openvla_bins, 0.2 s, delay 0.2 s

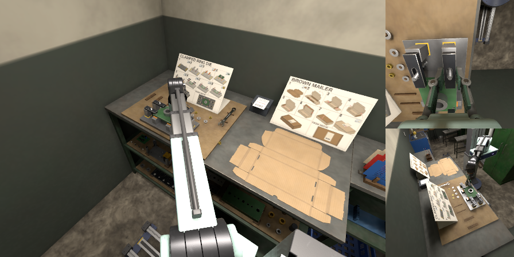R -83 -41 1019, -1 72 69, -57 57 -59, 25. Base. Camera 792, 0 -72 -70

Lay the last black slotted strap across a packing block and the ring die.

128 128 128 128 128 128 102 128 128 128
